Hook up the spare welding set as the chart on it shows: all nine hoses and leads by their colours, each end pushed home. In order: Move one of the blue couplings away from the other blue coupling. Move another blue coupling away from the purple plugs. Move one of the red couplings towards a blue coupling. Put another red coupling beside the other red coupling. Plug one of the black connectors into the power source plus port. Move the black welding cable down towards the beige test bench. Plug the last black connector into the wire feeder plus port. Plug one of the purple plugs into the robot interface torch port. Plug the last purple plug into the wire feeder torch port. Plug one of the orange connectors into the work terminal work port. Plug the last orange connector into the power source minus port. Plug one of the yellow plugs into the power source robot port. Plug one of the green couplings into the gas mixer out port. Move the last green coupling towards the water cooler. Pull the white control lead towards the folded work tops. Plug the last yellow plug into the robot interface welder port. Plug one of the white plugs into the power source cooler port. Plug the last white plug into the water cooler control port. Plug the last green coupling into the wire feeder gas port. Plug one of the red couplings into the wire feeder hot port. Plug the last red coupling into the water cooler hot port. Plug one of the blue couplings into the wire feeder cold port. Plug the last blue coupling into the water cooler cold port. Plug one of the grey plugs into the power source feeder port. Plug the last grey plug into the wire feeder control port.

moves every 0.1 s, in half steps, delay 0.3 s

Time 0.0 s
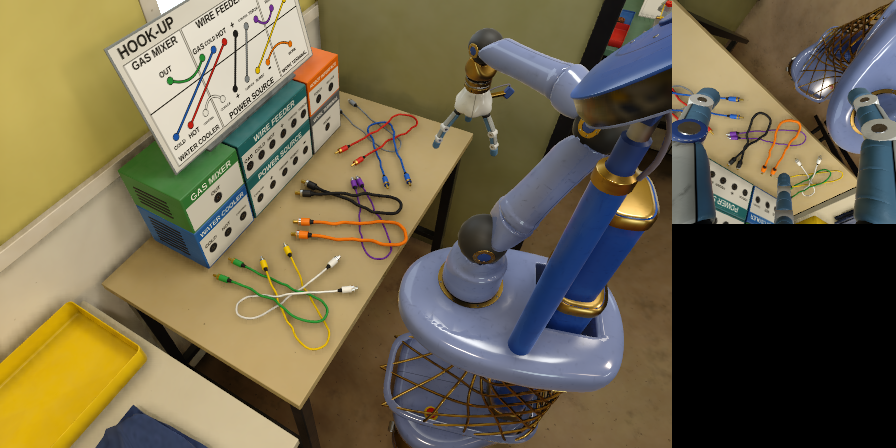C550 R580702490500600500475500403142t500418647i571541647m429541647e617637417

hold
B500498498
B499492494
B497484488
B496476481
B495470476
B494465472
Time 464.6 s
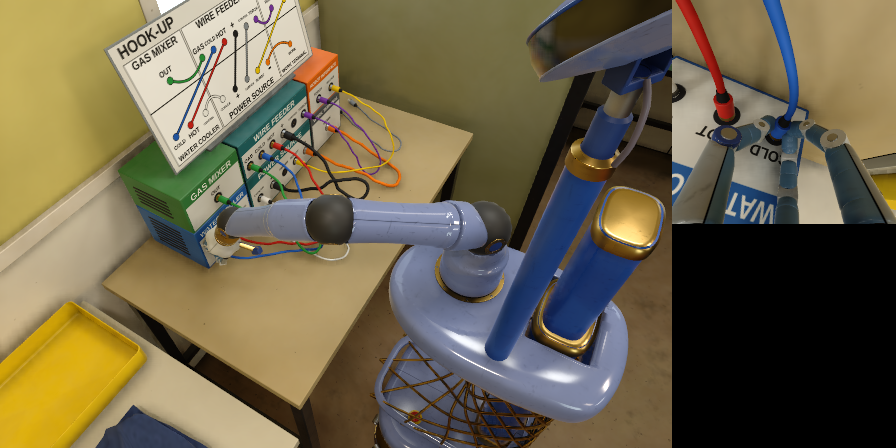C550 R412761449460585534435500424009t500482649i508508646m498509645e496665391

R498500502
R494500503
R492500503
hold
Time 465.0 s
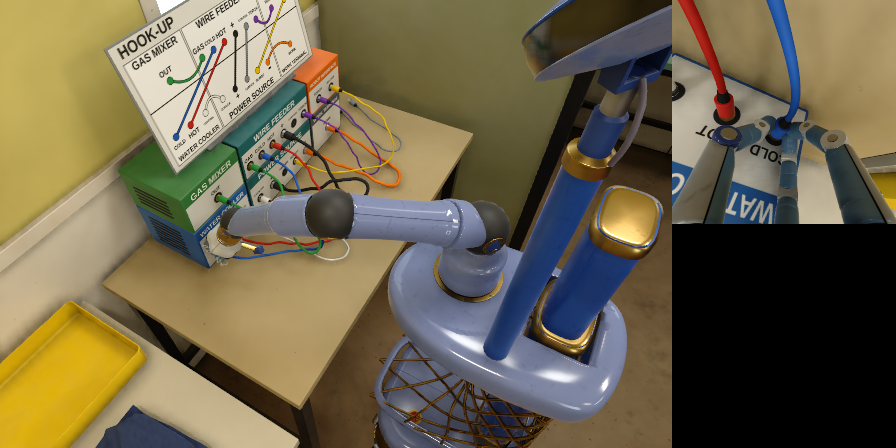C550 R413761449458585533437500422009t500482649i507508646m497509646e496663392

hold
Rt500506495i496497497m499493498
Rt500489497i504502500m492497501
Rt500490496
Rt500490495i501501500m494498501
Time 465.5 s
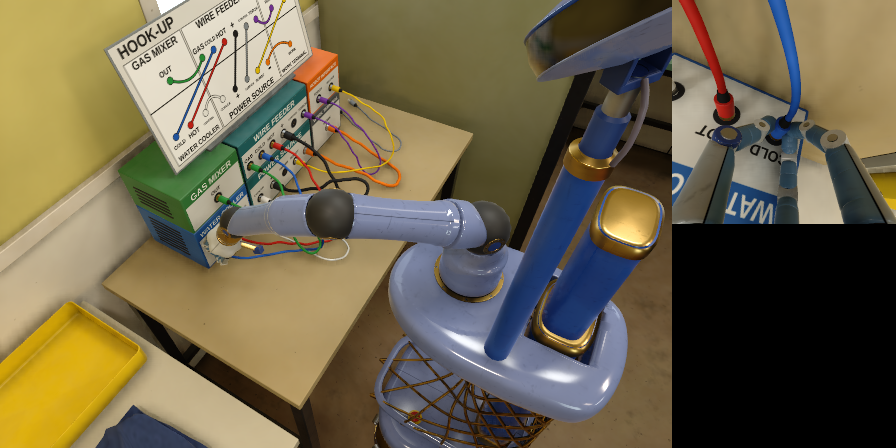C550 R412761449459585533437500422009t500482649i507508646m498509646e496663392

R500500504t500482499i499500500m490497502
Rt500479502m485495503
R500500504t500485503i498500500m481494503
Rt500493502m478494503
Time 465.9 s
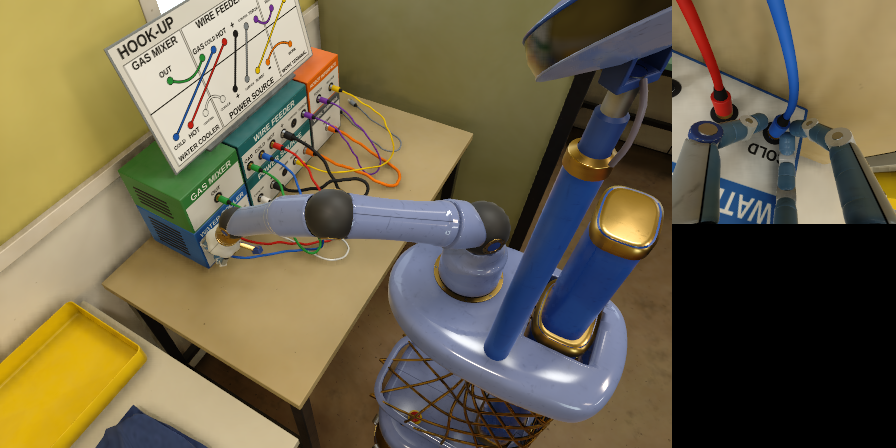C550 R412761449458585533438500422019t500470644i511509646m495507645e496663393

Rt500499501m476495504
Rm474496505
Rm475496505
Rm477495505
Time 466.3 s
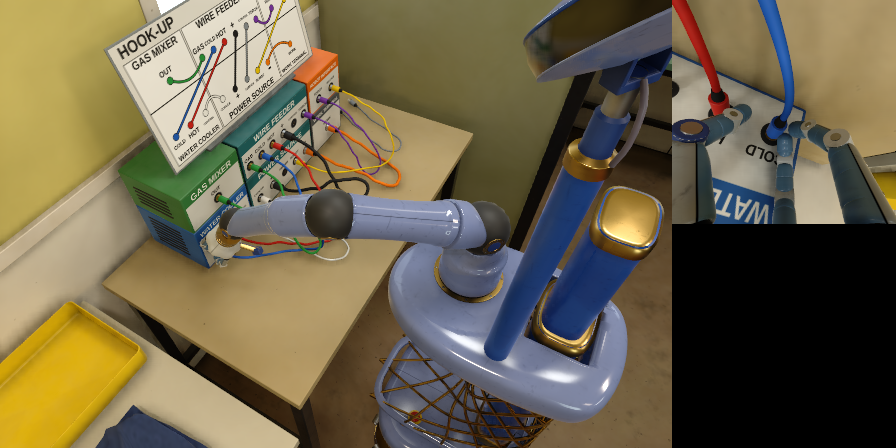C550 R412761448458585533438500421031t500452647i509509646m492506645e496663393

R497494508
R504484498m479495504
R513472487500502500500m482496503
R533462475m490499502
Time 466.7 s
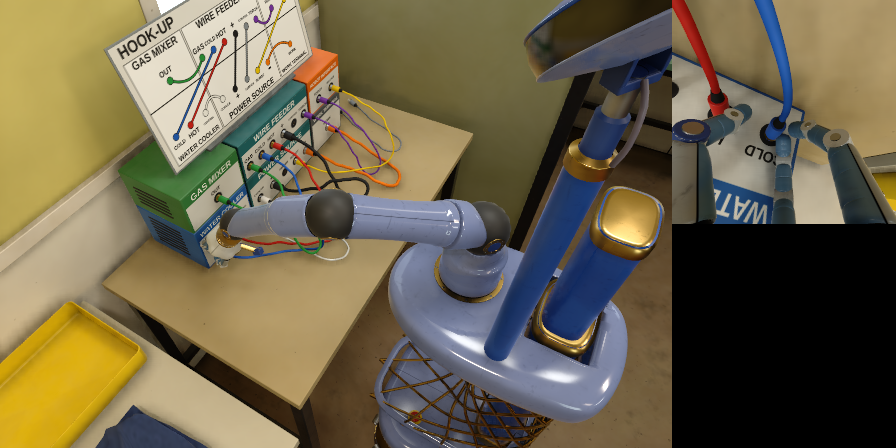C550 R412761448458585533438500421032t500453647i508509646m489506647e496663393

R548456465m505506499e538448460
R554434463t500502500i501498500m514505497
R550410467t500503500m514503497
R541398476i501497501
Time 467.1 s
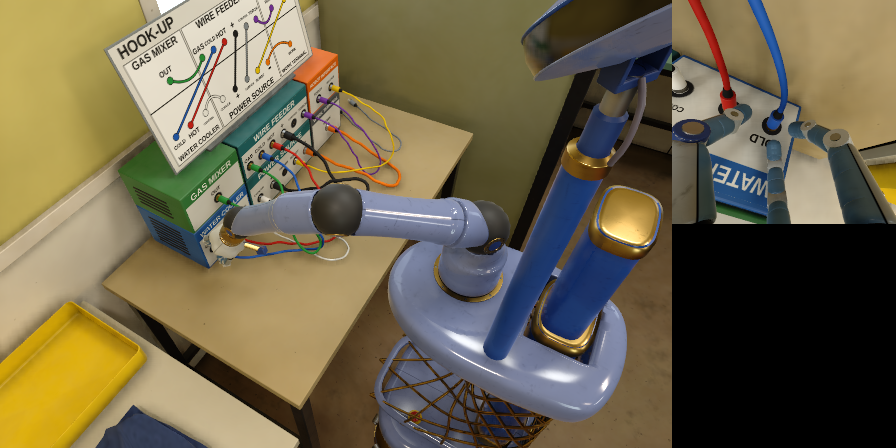C550 R417755444458585533438500422041t500453647i508509646m473502650e500657389

R532392481t500502500m505500499
R528390483t500502499e559454470
R528396485
R521416488
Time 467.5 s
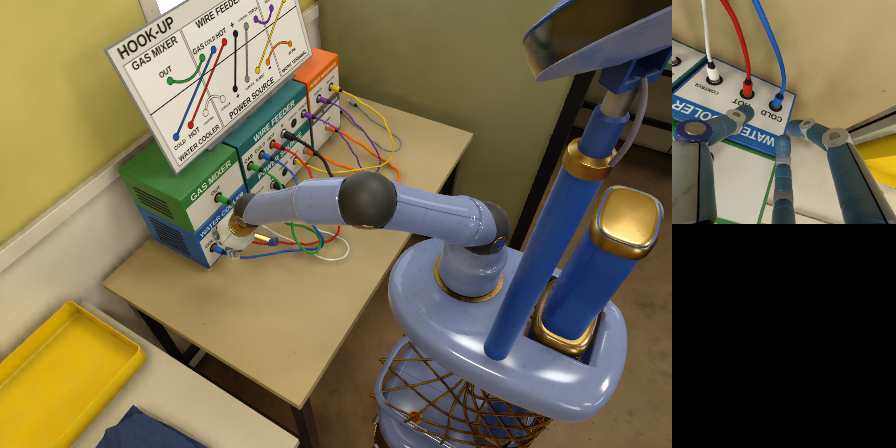C550 R426739438458584533438499422031t500455647i510507646m487506647e512642382

R515438491
R509466495
hold
hold
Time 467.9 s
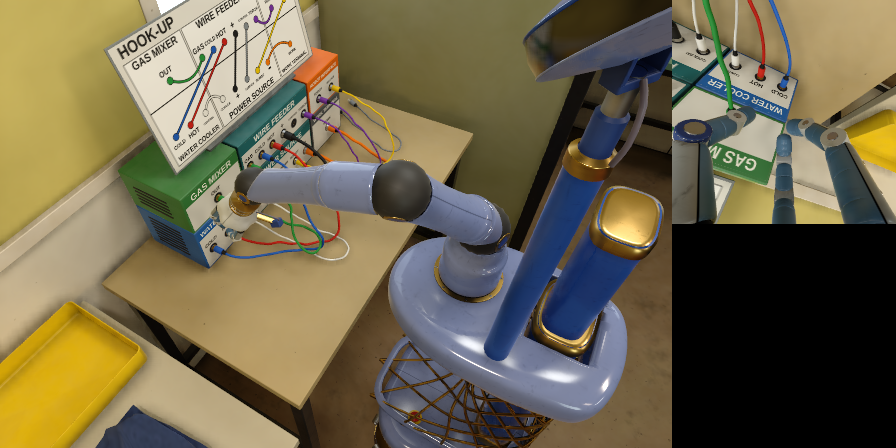C550 R432716434458585532438499422028t500457646i510506647m490506647e524633377

hold
hold
B500496500
B500488500
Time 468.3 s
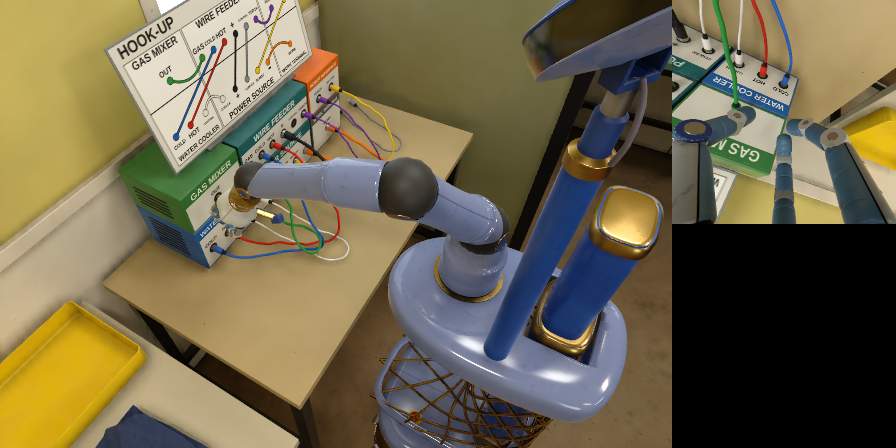C550 R433713434458585533438500422028t500457646i510506647m490506647e526631377

B500480500
B500472500
B500465500
B499459500
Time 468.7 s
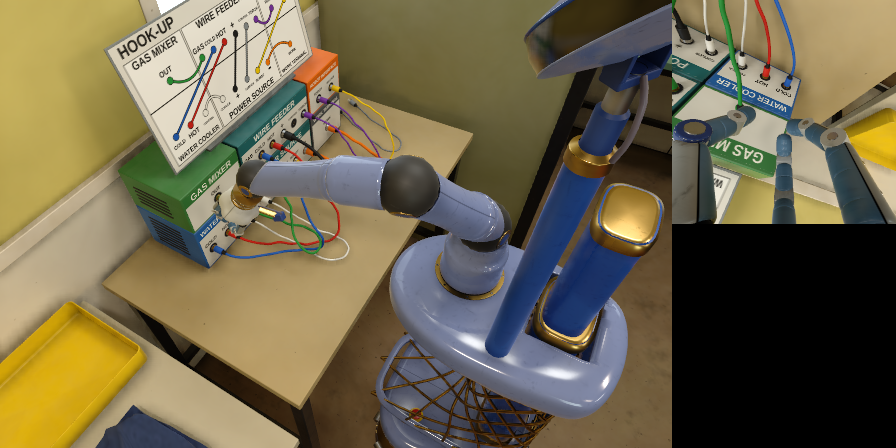C550 R434713436459585533438500422028t500457646i510506647m490506647e527632379

B499453500
B500447500
B500443500
B499440499
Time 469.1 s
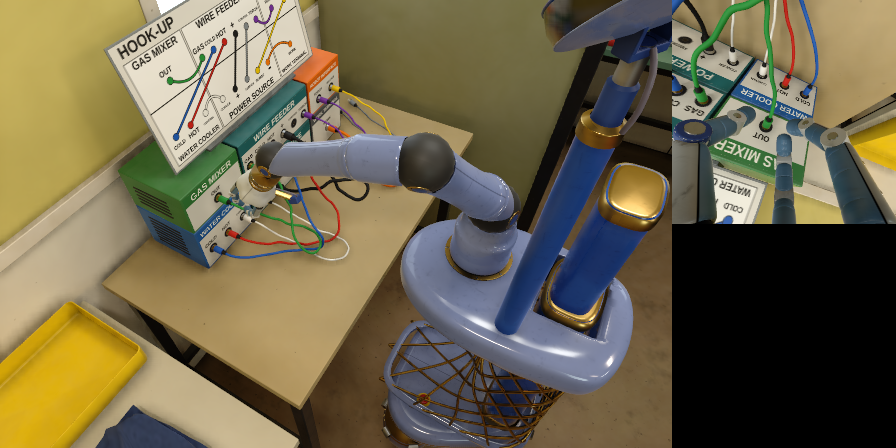C550 R443713450459585533438500422028t500457646i510506647m490506647e535632391

B499438499
B500438500
B500439500
B499440500
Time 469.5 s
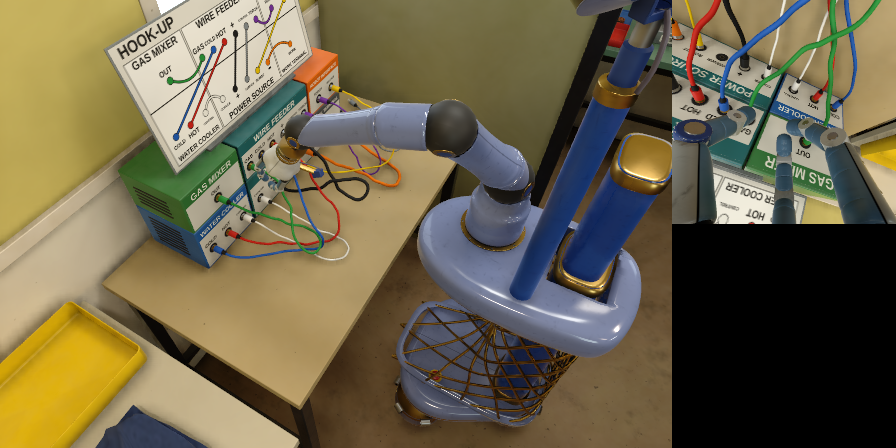C550 R456713472459585533438500422028t500457646i510506647m490506647e548632412

B499443500
B500448500
B500453500
B499458500
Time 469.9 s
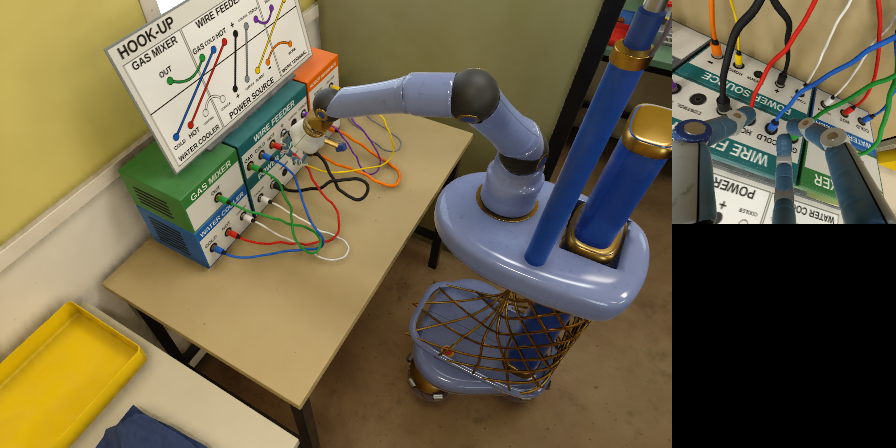C550 R470713495458585533438500422028t500457646i510506647m490506647e562632435

B499465500
B500472500
B500481500
B500489500
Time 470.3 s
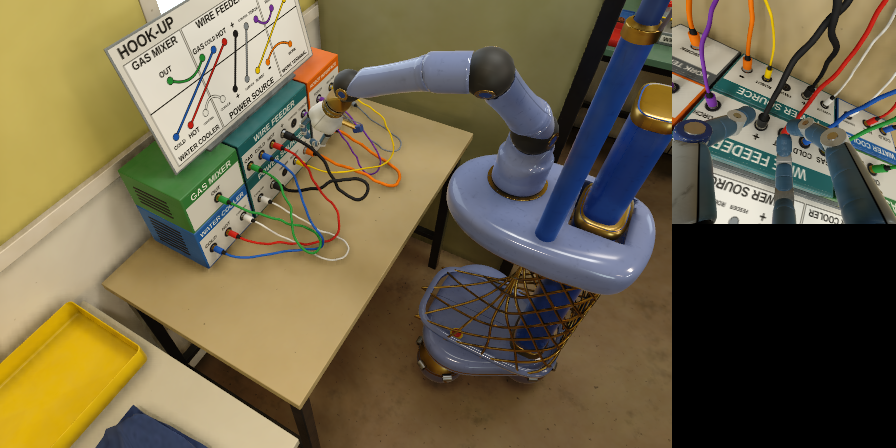C550 R481713512458585533438500422028t500457646i510506647m490506647e573632453

hold
hold
hold
hold
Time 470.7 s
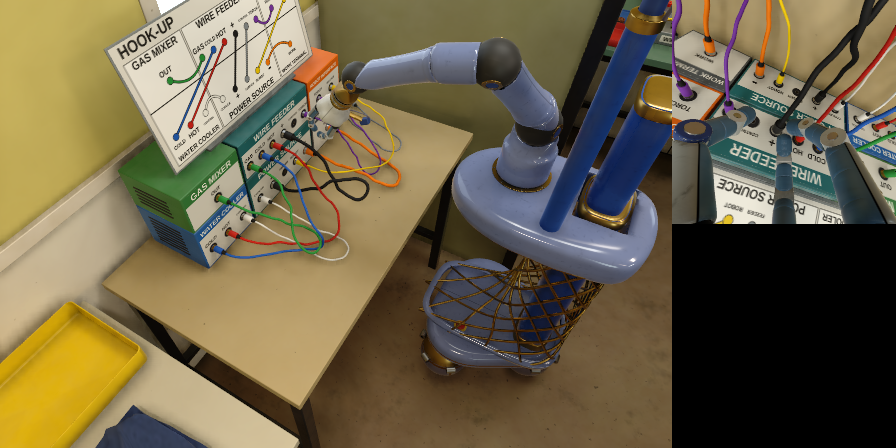C550 R484713518458585533438500422028t500457646i510506647m490506647e577631461

R504478517
R508458537
R515448568500502500500
R519450592500504500500
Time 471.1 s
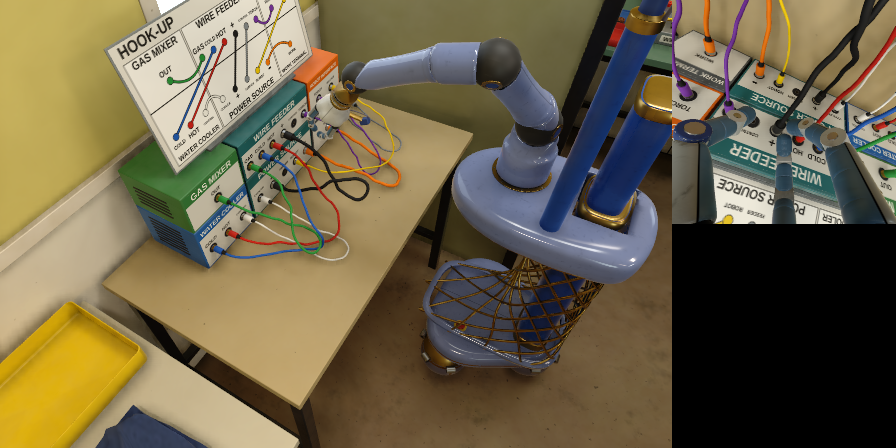C550 R484713518458585533438500422028t500457646i510506647m490506647e577632461

R521466611500506500500e492488554
R522482617500508500500e482496554
R524494619500508498500e478500558
R526498619500508500500e478504560
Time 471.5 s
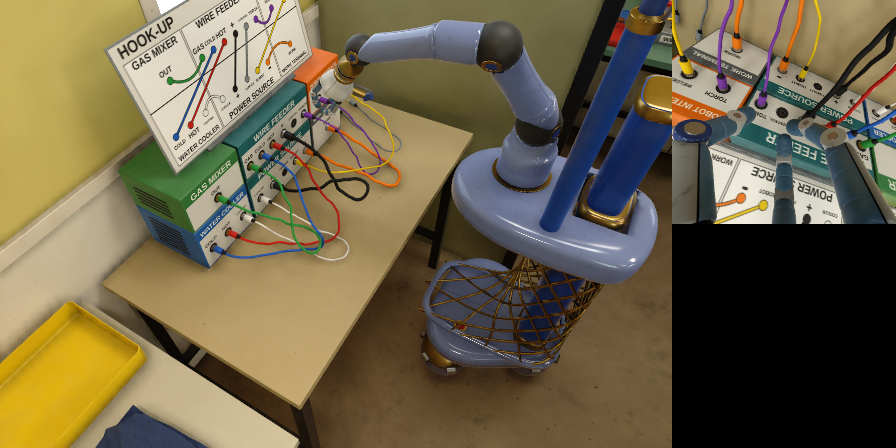C550 R487703531459585533436500423028t500457646i510506647m490506647e579627469

R526500619500510500500
R524500619500510500500
R524500619500508500500
R526500619500508500500
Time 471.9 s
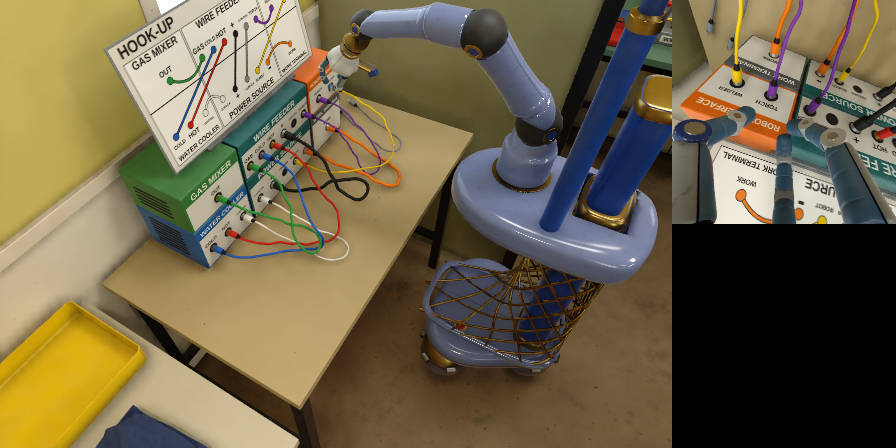C550 R493701561462585536431500427028t500457646i510506647m490506647e575627482

R526500619500510500500e475526570
R524498619502510502500e475532570
R524498619502508502500
R526502619500508500500
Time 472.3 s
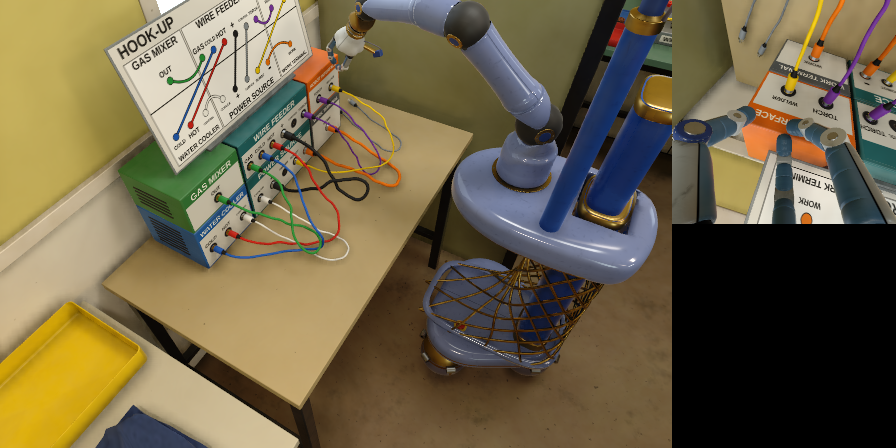C550 R499701587465586537427500432028t500457646i510506647m490506647e569630498

R524510617500508500500
R521524609502508502500
R517548584502508502500
R511572553e488546541
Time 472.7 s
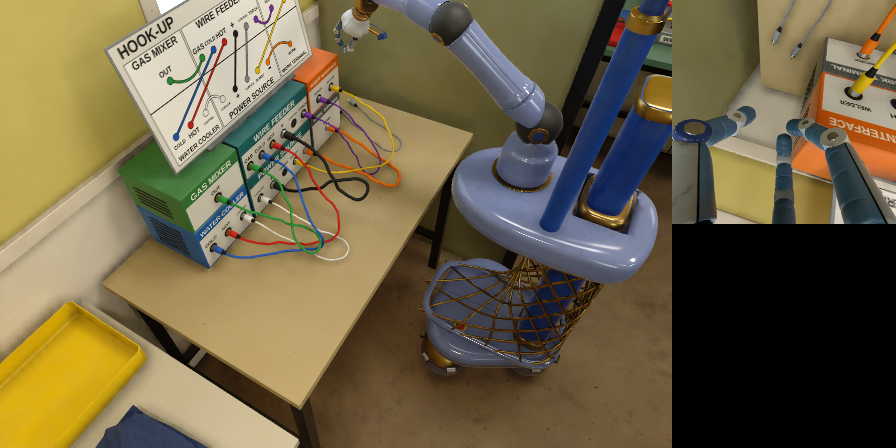C550 R504701610468586539423500436028t500457646i510506647m490506647e565639515

R503586524e484538518
R499594506
R500596500
R500596500
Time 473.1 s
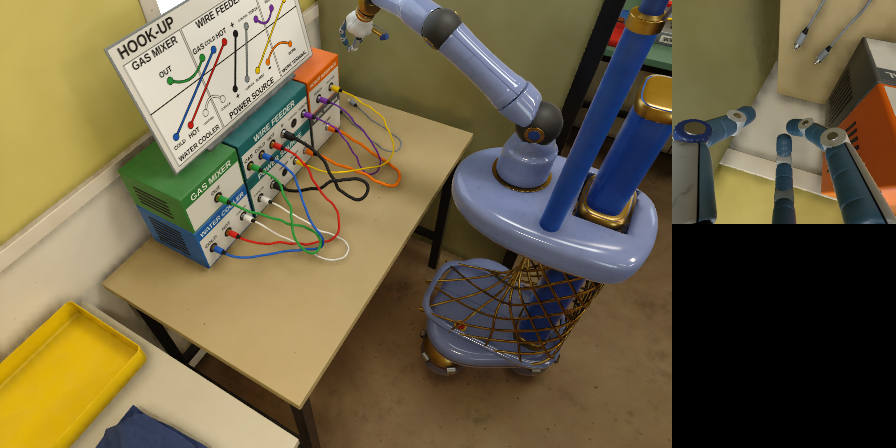C550 R508714629470586541420500440028t500457646i510506647m490506647e563650531

R500596498
R500594498
R500594498e485542512
R500592498
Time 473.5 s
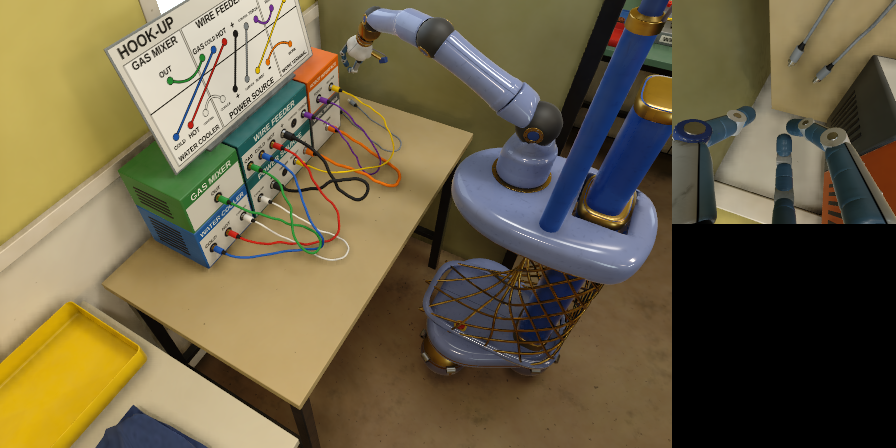C550 R508735630469586541420500440028t500457646i510506647m490506647e561656533

R500582498
R500564500
R500536500
hold
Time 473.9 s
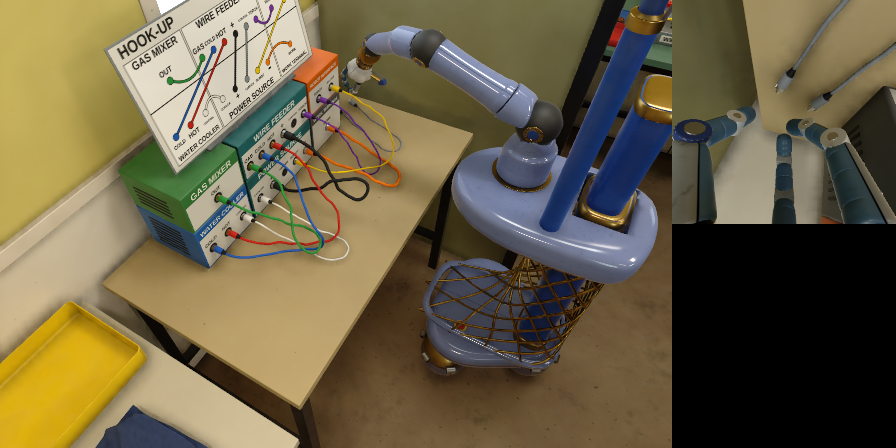C550 R508755629470586541420500440028t500457646i510506647m490506647e558665536

hold
hold
hold
hold
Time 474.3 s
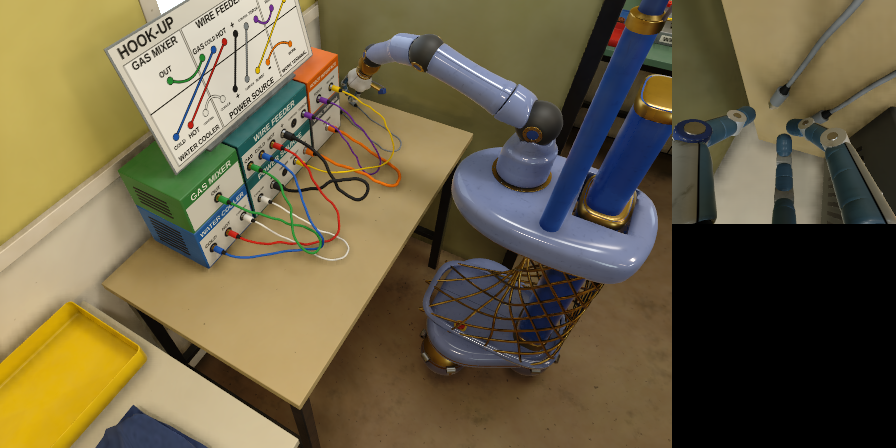C550 R508762629469586541420500440028t500457646i510506647m490506647e558670538

R500526504500504500500
R501552508
R501558508500502500500
R500546502
R500526500
hold
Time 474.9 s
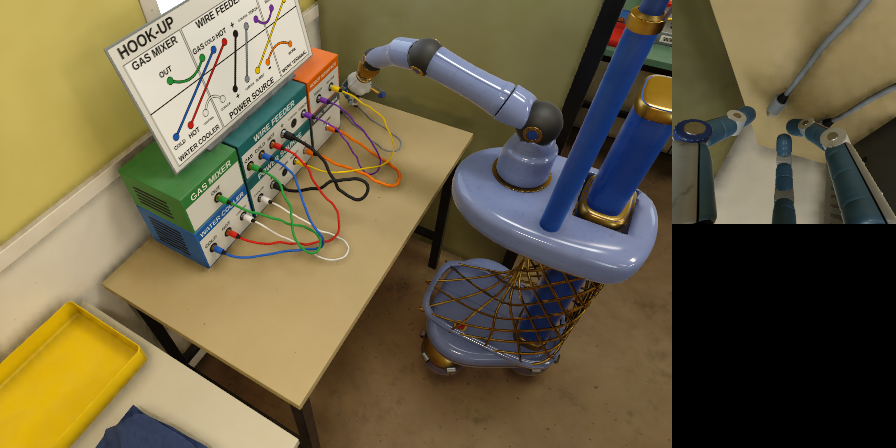C550 R508768630470586542419500442028t500457646i510506647m490506647e557674540

Ri503500500
Ri505500500
Rt500510500i503499500m505497498
Rt500512504i501499501
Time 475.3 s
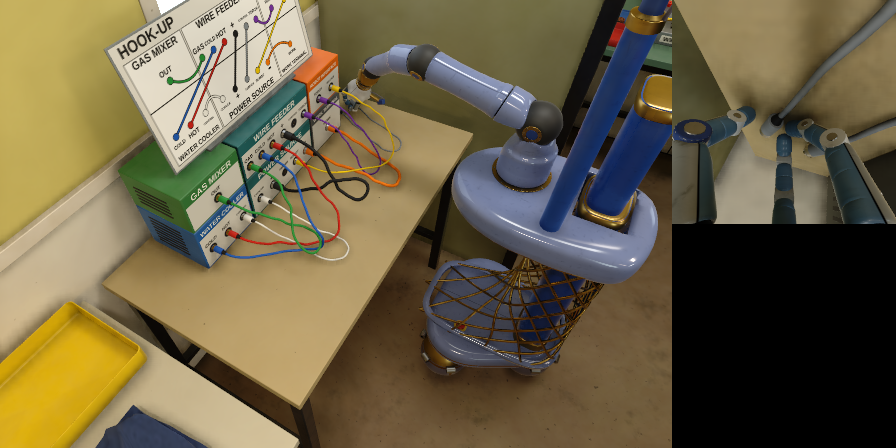C550 R508774631470586542419500442027t500457646i508506646m490506647e557679541

Rt500515502i495497500
Rt500518500i492495500
Rt500522496i491494499
Rt500522495i496498499
Rt500523493i496496496
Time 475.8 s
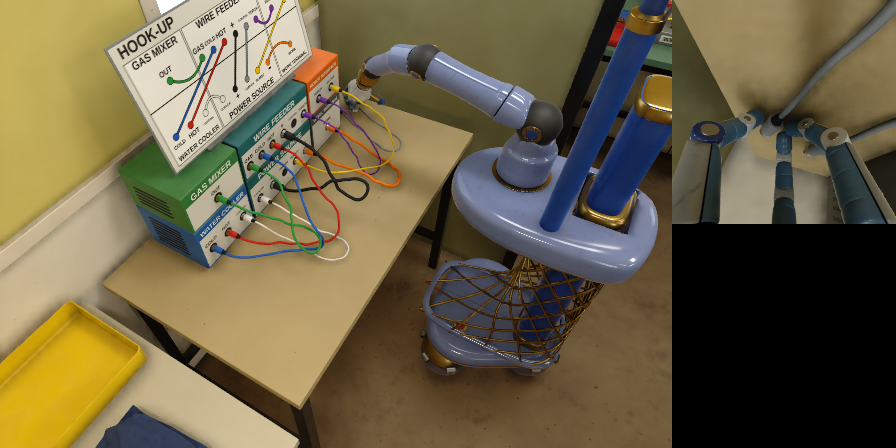C550 R508774631470586542419500442016t500468649i508505646m494504645e557679541

Rt500524492i502493497
Rt500521491i504489496m504494497
Rt500520491i504484495m506488495
Ri500482494m507482494
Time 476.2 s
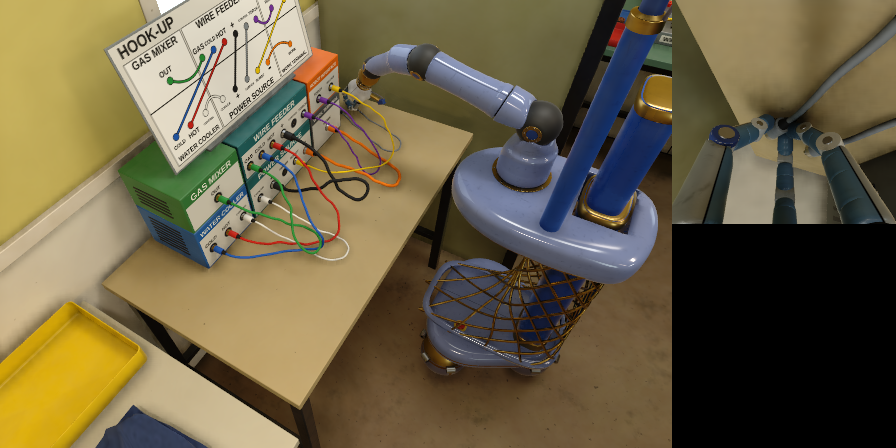C550 R508774631470586542418500442011t500480649i505509648m492507647e557679541

Ri495480491m507479493
hold
hold
Ri495493498m499493498
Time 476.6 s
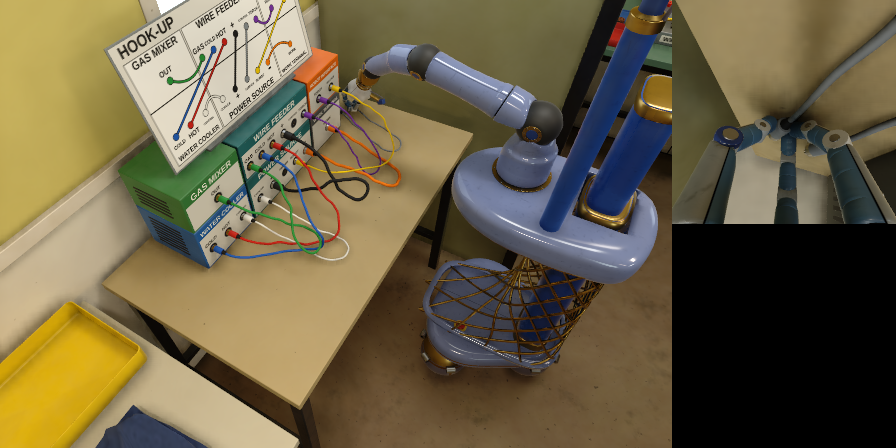C550 R508774631470586542418500442012t500483649i508510647m494510646e557678541

Rt500515494i496494498m500495499
R502484500t500522489i484488489m516485488
R500458500t500532480i473478474m529477472
R500440500t500538474i466474463m535473461e498466480
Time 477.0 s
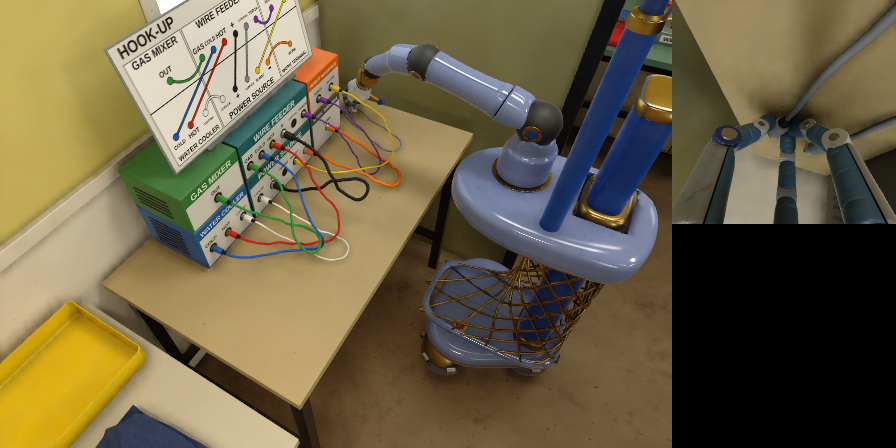C550 R507774631470585542419500442011t500481650i509508647m495508647e557678541

R500436500
R500456500m533472463
R500480500i467475465
hold
